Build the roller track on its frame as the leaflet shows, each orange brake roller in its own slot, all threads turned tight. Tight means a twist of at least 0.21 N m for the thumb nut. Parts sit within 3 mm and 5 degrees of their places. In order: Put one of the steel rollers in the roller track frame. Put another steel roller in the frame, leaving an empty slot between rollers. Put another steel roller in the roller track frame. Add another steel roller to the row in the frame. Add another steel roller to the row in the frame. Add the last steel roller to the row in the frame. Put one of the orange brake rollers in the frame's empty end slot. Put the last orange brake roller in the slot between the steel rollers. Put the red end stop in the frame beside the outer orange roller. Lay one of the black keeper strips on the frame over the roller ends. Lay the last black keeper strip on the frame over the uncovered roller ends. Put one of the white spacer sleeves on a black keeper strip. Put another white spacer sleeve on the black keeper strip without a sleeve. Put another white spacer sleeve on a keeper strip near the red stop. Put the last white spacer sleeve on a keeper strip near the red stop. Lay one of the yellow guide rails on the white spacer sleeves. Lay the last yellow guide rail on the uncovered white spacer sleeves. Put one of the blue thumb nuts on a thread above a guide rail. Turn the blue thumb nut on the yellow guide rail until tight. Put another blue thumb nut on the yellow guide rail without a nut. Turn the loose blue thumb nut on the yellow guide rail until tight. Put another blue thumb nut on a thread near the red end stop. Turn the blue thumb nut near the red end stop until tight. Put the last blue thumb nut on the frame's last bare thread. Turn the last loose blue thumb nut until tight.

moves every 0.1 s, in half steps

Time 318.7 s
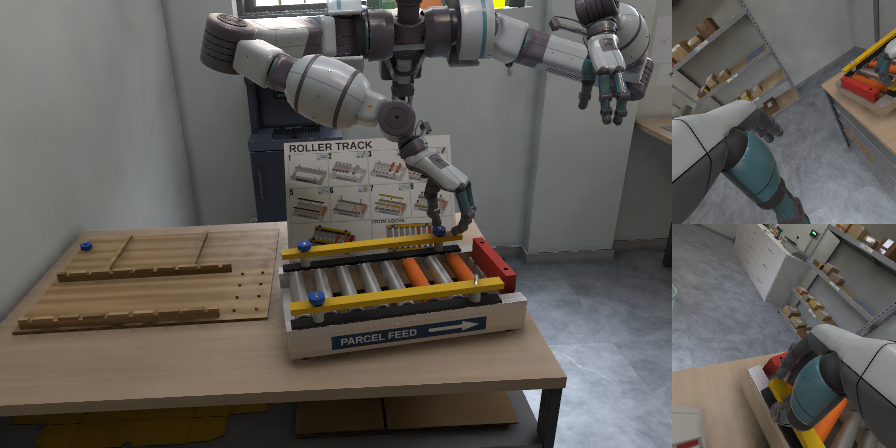C525 R560631537505600498570495429036t522529653i534585654m509585654e438537593 L653583580499600501496499600119t521514652i530370654m506370654e721585680

R449500515t500501500
R438498479
R437500452
R453504435m497486497
R475506434m499485497e519486489
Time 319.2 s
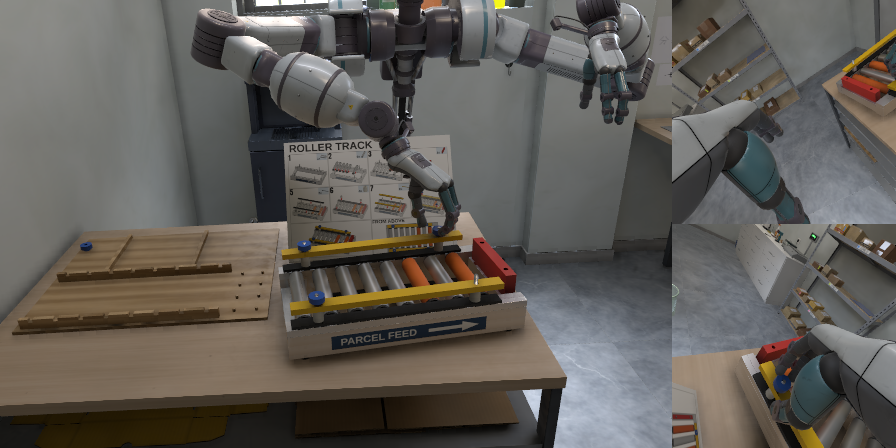C525 R550630533506600497571494430039t522531653i536592655m509588655e432535598 L654583580499600500496500600119t521514652i530370654m506370654e721585680

R511508453i497492499m500495499
R547500481m500501500
R561502519i500499500
R556498540i500501500
R516500537m500501500
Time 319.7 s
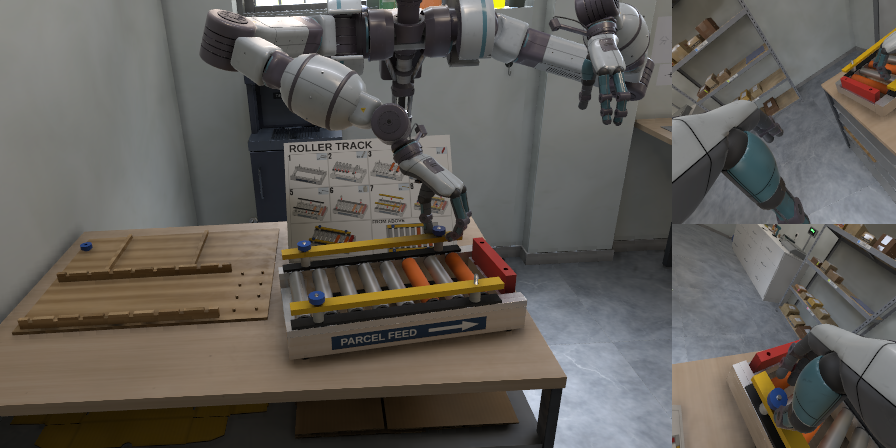C525 R558631530504600498570496429042t513522653i534585654m509585654e439535593 L653583580499600501496499600119t521514652i530370654m506370654e720585680

R478498519t510509500e478496514
R469500501t505508499
Rt501502500
Rt499500500
hold
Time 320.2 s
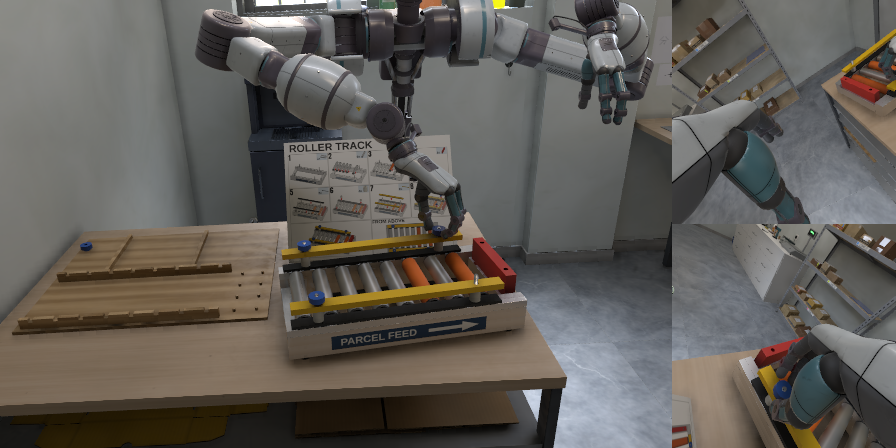C525 R554631532505600498570495429034t522531653i534586654m509586654e436535595 L653583580499600501496499600119t521514652i530370654m506370654e721585680

Rt499502500i500497500m500497500
Rt499504500i500496500m500496500
Rt500504500i500496500m500496500
Rt500504500i500496500m500496500
Rt500504500i500496500m500496500
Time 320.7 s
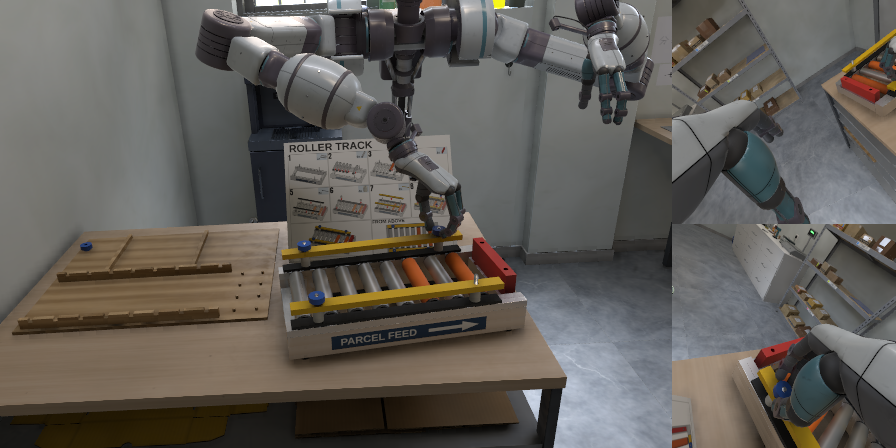C525 R554631533505600498570495429025t521535653i534581654m509581654e436535595 L653583580499600501496499600119t521514652i530370654m506370654e721585680

Rt500504500i500496500m500496500
Rt500499500i500495500m500501500
Rt500506498i500498499m500498499
Rt502520494i499492497m500491496
Rt502526492i498490496m499488495
R500500500500504500500
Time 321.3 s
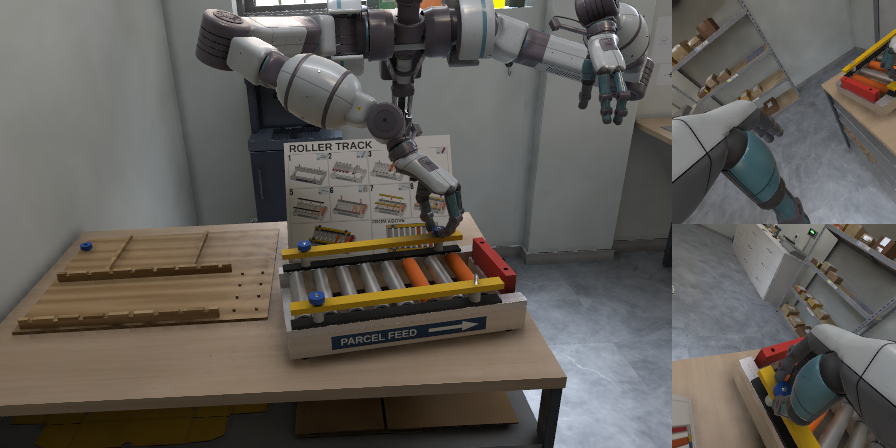C525 R554631533505600498570495429019t521538653i534578654m509578654e436535595 L653583580499600501496499600119t521514652i530370654m506370654e721585680

R500500500500510500500i498490497
R500500500500518500500
R502500499500526500500i498489497m500489496
R500500500500532500500t505526491i498488496m500487495
R500500500501536502500t507530489i498487496m500485494
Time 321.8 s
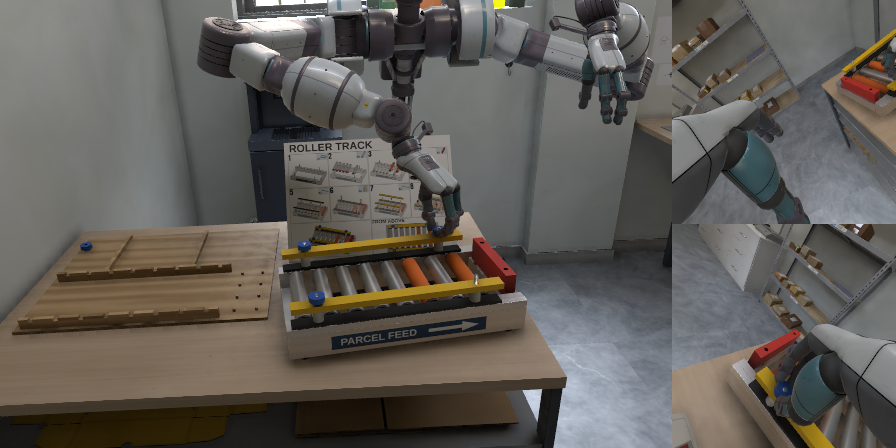C525 R555631533505600497553495415019t518539652i534577654m509580654e436539594 L653583580499600501496499600119t521514652i530370654m506370654e721585680

R500502500501538502500t508533488i498486495m499483493e515514490
R500500500498538501500t509532488
R500500500498538501500t510533487
R499502498498538501500t512533487
R499500498500538500500e527506483
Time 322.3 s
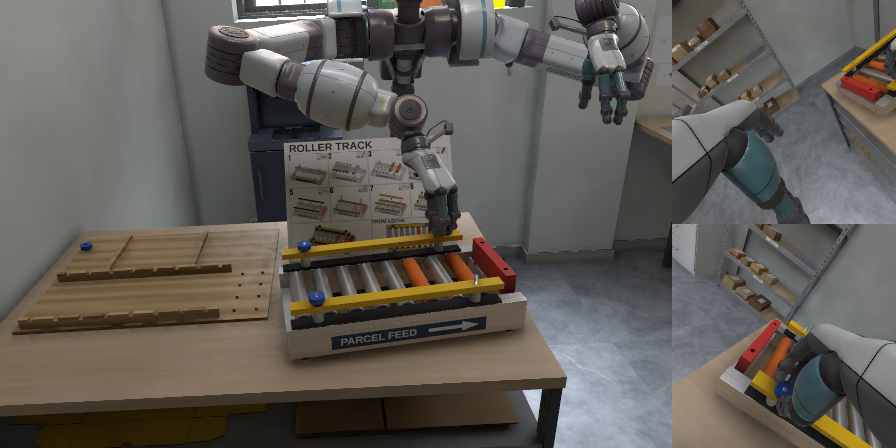C525 R555631533504600496522495403017t515540652i535576654m508579654e440543592 L653583580499600501496499600119t521514652i530370654m506370654e721585680

R499500498501538502500
R499500498501538502500t514531488i496486495
R499500498499536503500
R499502498499532503500t515532488m500482492
R497502499501524502500e527498487
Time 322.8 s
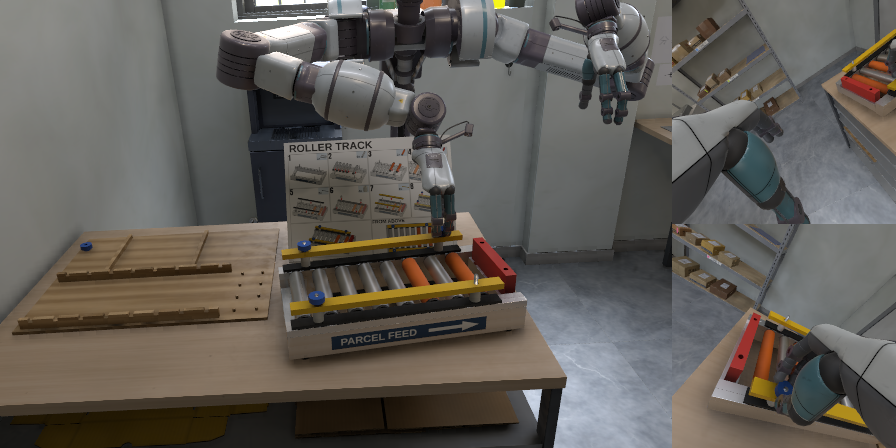C525 R556631533502600495492495400017t520540652i534575654m509580655e447546587 L654583580499600501496499600119t521514652i530370654m506370654e721585680

R497502499501516502500
hold
hold
hold
R495500498500508500500t512532487m498480491
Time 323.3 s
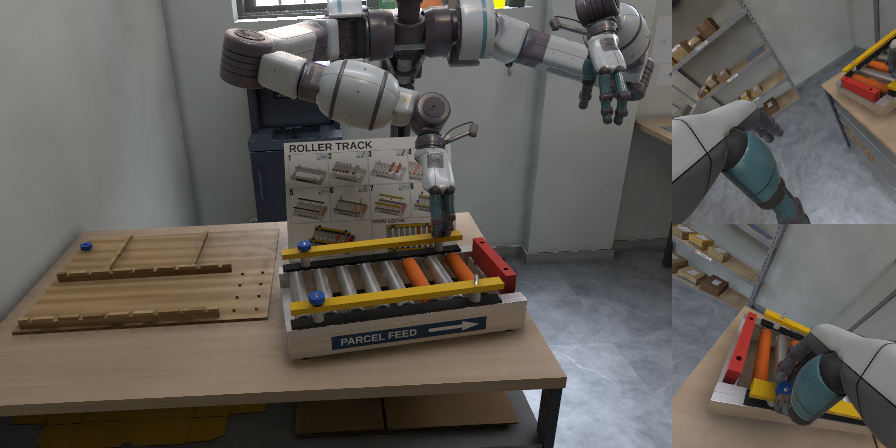C525 R556631533501600495488495401018t520539652i534574654m509581655e449545586 L654583580499600501496499600119t521514652i530370654m506370654e721585680

R495500498500516500500
R495500498500522500500
R495500498501528502500
R495498498501532502500
R495498498501532502500e529502486
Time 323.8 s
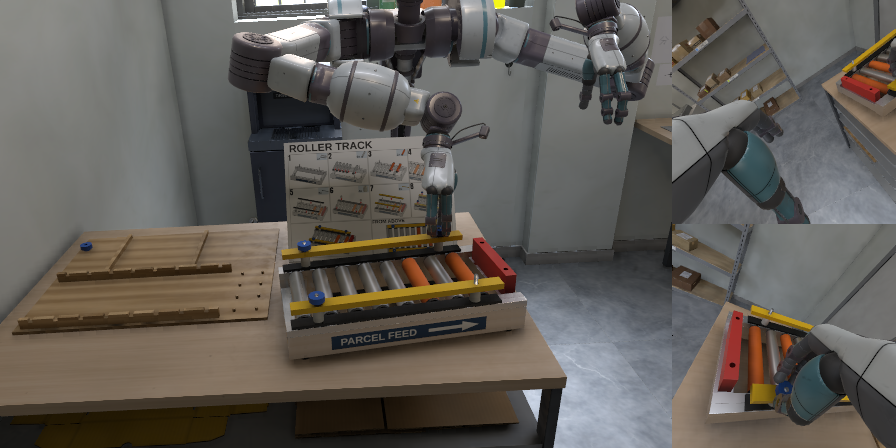C525 R556631532501600495468495405015t526541652i534573653m508580655e454547584 L654583580499600501496499600119t521514652i530370654m506370654e721585680

R493498499500526500500
R492498502501518502500t501529489i497488496m500478491
R489496506501510502500t491522491i498490496m500481492
hold
R492502511t490515494i499488496m500483493
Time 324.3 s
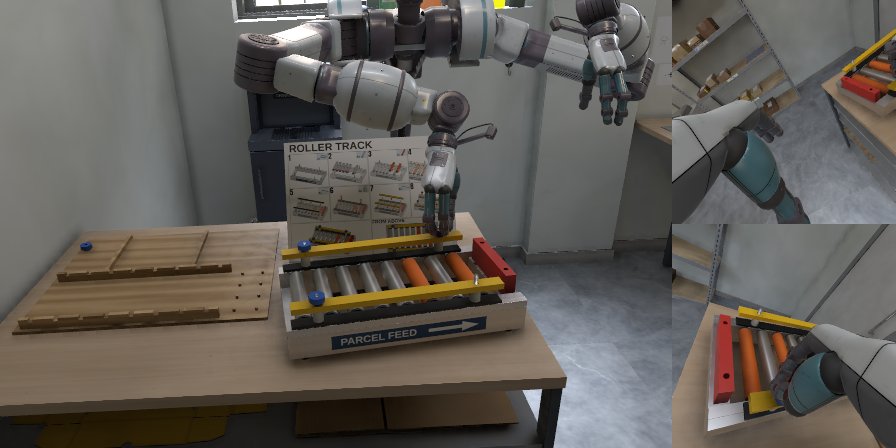C525 R556630531500600494458495410000t536557647i533571653m508576654e458547582 L654583580499600501496499600119t521514652i530370654m506370654e721585680

Rm500483493
Rt493514494i498488496
Rt491505498i498494498m499489495
Rt491486503i500506500m499501498
Rt489474506i501513501m499509500
Rt488470506i501513501m500510500
Rt486469506m500508501
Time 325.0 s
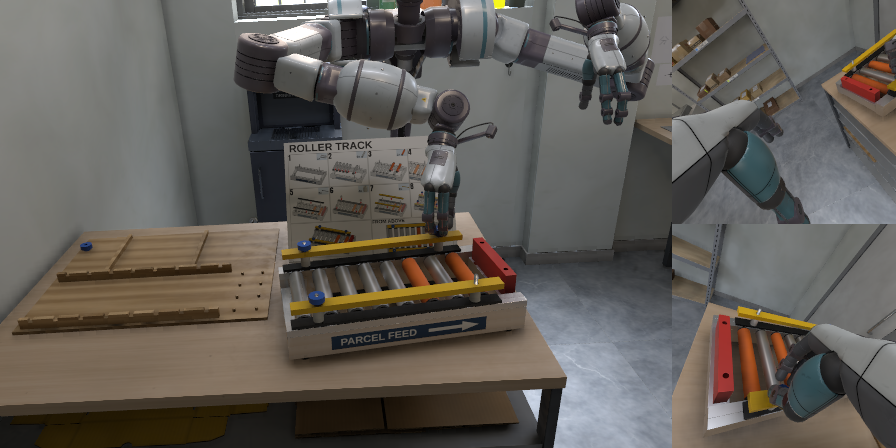C525 R555630532500600494457495410023t531540652i534582654m509584654e458547582 L654583580499600501496499600119t521514652i530370654m506370654e721585680

Rt485479502m500503501
Rt494497500m500499500
R502502499t499505500m500499500
R503502501500494500500t502508500
R501500502500484500500t502505500
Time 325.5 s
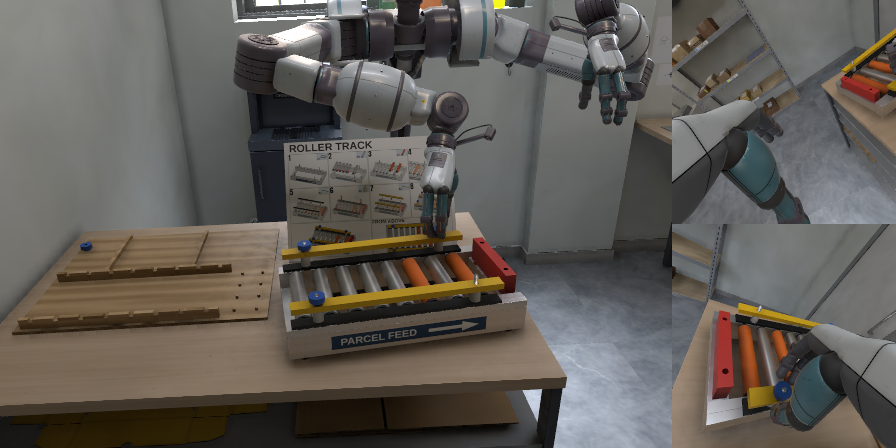C525 R555631532500600495459495409037t520528654i534586654m509586655e457547583 L653583580499600501496499600119t521514652i530370654m506370654e721585680

R498500501500474500500e475488512
R497500499500466500500
R497500499500462500500
R498502501501460497500
R498500501501460497500e459490520
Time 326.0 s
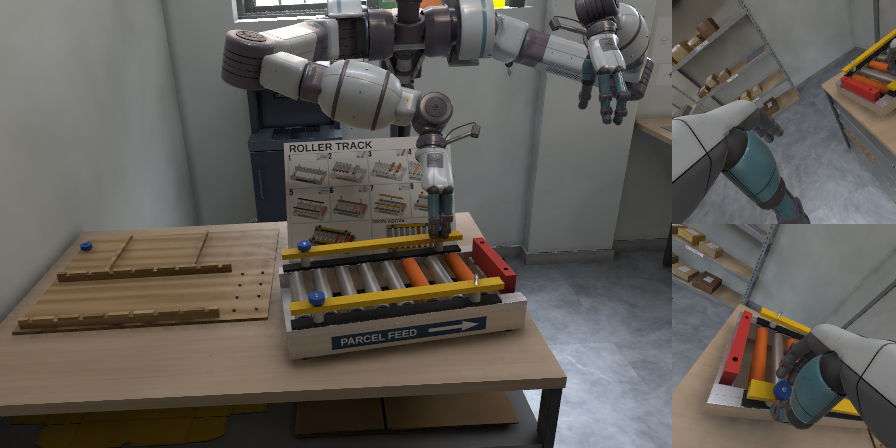C525 R555631532501600495488495401035t521530654i534586654m509586655e449545586 L653583580499600501496499600119t521514652i530370654m506370654e720585680

R497500499501460497500
R499498498499460498500
R500500500499460498500
R497500499501460497500e471488518
R497500499501460497500
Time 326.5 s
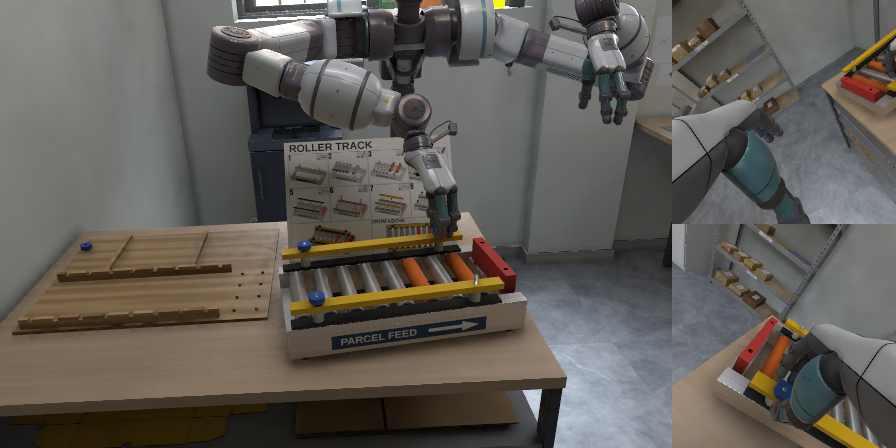C525 R555631533502600496524495403035t521530654i534586654m509586655e441543591 L653583580499600500496499600119t521514652i530370654m506370654e720585680

R499498498501462497500
R500498500501464497500
R499498498499470498500
R497500499500480500500
R500502500502490499500e498490501
